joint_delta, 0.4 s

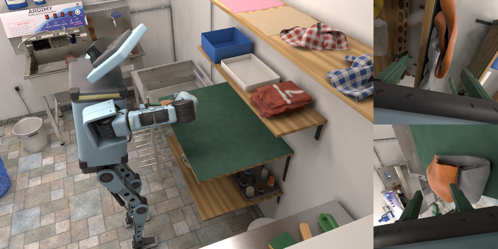R joints 105 13 -118 97 -53 13 50, 409 131 1005, -1 79 -61, 2 -61 -79, 57. L joints -21 33 -35 133 -69 -48 170, 304 199 919, 98 0 -20, 20 1 98, 108. Torso joints 509. Base. Camera 67 -1358 2092, 20 75 -64, 95 -30 -5

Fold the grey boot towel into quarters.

R452494503459493500473491 B500500500
